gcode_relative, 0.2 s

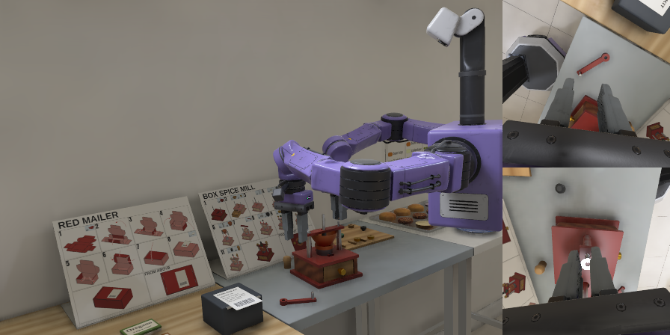R 433 11 184, 0 0 -100, -97 25 0, 16. L 430 315 204, -1 -2 -100, 99 -11 0, 34. Base. Camera -137 1360 568, 55 -82 -15, -84 -54 -7

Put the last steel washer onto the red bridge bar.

T1 G91 G1 X0.3 Y0.5 Z-3.3 A0.0 B0.0 C0.0 S0.0
